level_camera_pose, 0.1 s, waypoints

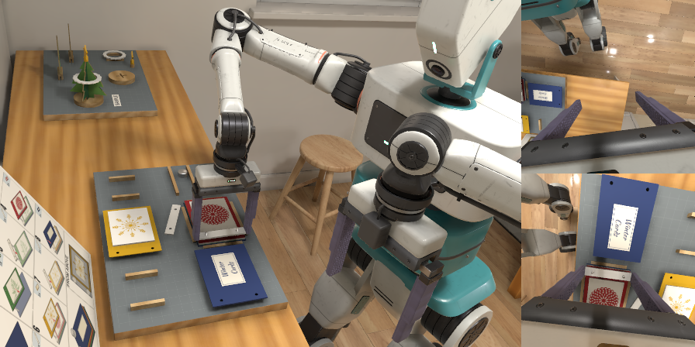R 6 740 873, 0 100 0, -94 0 -33, 107. L 221 533 510, 0 100 0, 57 0 -82, 128. Base. Camera 792, 7 55 83, 99 -12 0
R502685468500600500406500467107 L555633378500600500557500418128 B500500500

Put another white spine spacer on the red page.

R502686468500600500406500467102
